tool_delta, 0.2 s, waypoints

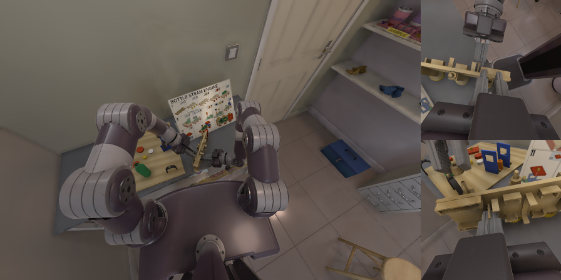R -43 772 348, -87 42 24, 27 0 96, 4. L -89 682 330, 59 79 -17, -25 -1 -97, 15. Base. Camera 836, 0 85 52, 100 0 0

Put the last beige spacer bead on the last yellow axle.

R501500500500500499496 L498500501501500499485 B500500500
